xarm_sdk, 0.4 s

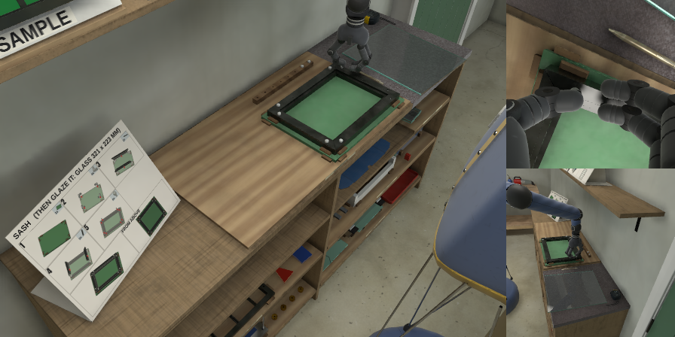R 695 -645 63, 1 0 -100, -98 -18 -1, 17, tips 0 -19 157, 15 20 160, -15 19 160. Base. Camera 163 823 1124, 37 -58 -73, -84 -54 0
arm.set_servo_cartesian([695.4, -644.6, 62.6, -179.7, -0.2, -79.7])
arm.set_gripper_position(93)
arm.move_thumb(0.0, -19.4, 156.6)
arm.move_index(15.2, 19.9, 159.6)
arm.move_middle(-15.2, 19.4, 159.9)
base.move(0.0, 0.0, 0.0)

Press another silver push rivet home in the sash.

arm.set_servo_cartesian([693.7, -645.6, 49.4, -179.9, -0.2, -79.8])
arm.set_gripper_position(111)
arm.move_thumb(0.0, -22.7, 159.3)
arm.move_index(15.2, 20.0, 159.6)
arm.move_middle(-15.2, 19.7, 160.0)
